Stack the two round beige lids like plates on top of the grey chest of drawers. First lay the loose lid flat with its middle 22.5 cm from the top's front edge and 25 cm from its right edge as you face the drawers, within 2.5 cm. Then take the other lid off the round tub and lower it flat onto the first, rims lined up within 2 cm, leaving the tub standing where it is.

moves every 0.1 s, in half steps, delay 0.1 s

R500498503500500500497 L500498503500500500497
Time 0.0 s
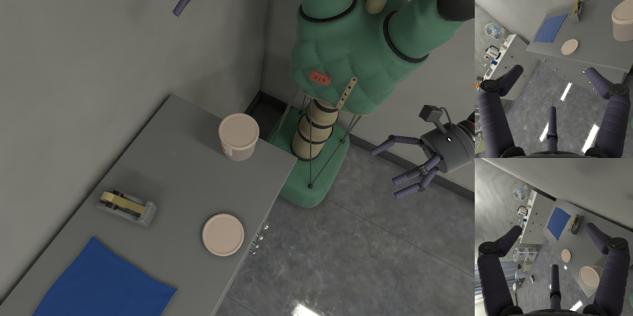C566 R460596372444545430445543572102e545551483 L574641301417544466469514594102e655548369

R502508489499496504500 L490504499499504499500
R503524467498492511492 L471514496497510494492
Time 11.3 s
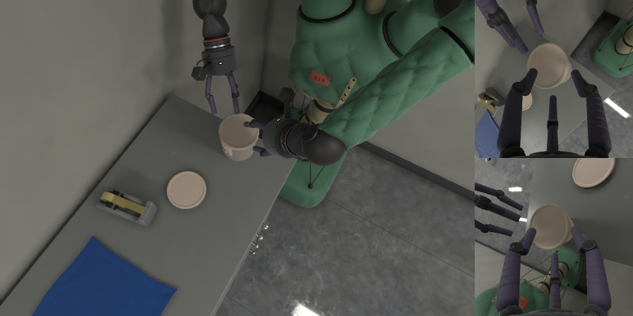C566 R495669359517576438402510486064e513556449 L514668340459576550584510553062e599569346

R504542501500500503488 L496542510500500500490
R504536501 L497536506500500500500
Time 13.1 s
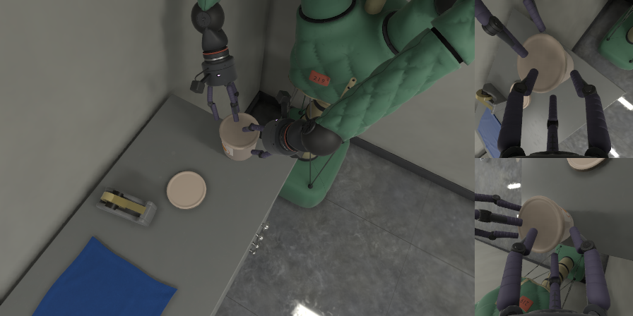C566 R496677360522580444403521493060e507559444 L513677341454581537581521555060e599569347

R512496492511504488500 L496494510
R515496489 L492496512
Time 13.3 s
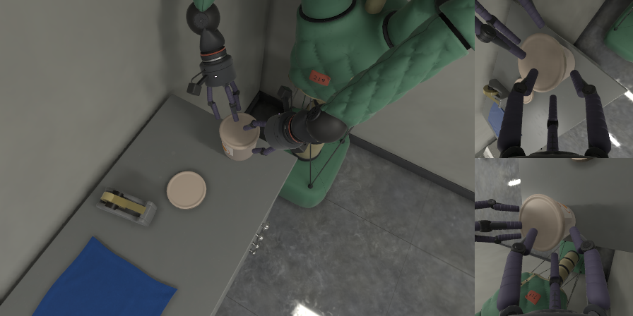C566 R496676360525582448404528496060e504558442 L513676342451582529579528555060e601565349

R517496491 L492496515499500501500
R513490495 L498490511
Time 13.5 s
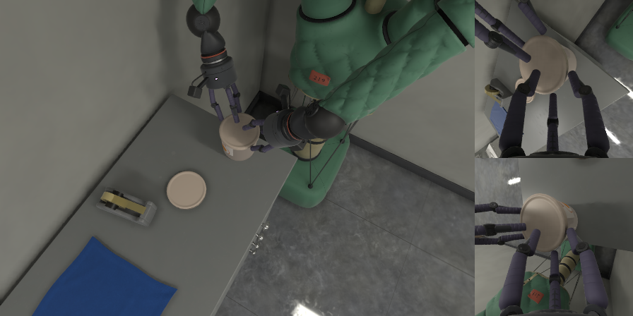C566 R497676359526582449404529497048e504558440 L512676342450582528578529555049e600564350

R515482495 L499482516
R514472494 L498472514
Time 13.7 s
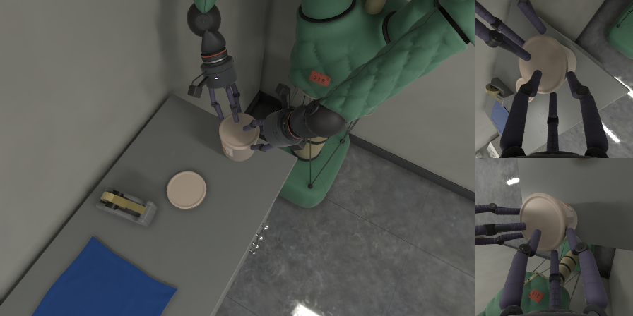C566 R497676359525582449404528498047e504557441 L513675343450583527578529555047e601564350

R512466492 L496466513
R512472492 L496474513
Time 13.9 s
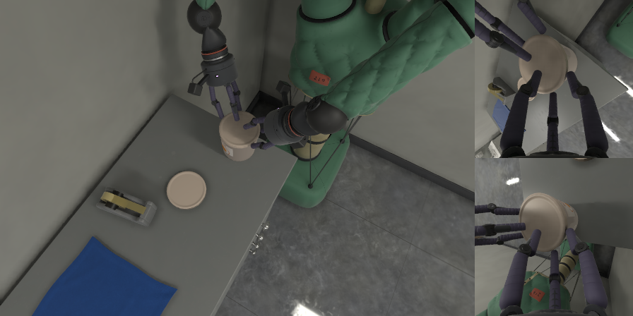C566 R497673359525583450404528498047e505556441 L513673343450583527578529555047e601562351

hold
R514492494
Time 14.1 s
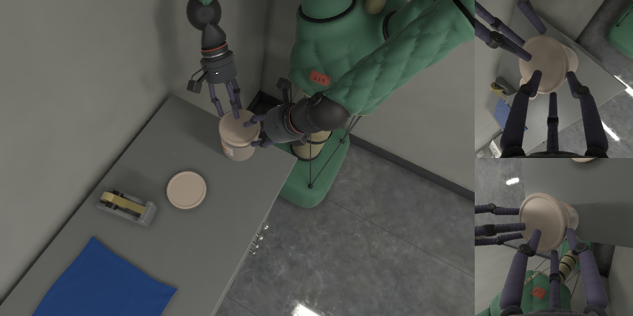C566 R497671359525583450404528498047e506555442 L513671343451583526578529555047e602561352

hold
hold
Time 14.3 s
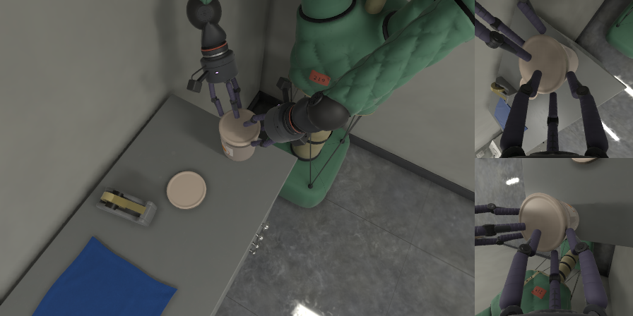C566 R497671359525583450404528498047e506554443 L513670343451583527578529555047e602561352

hold
R499488483 L485490502
R487480469 L470482489
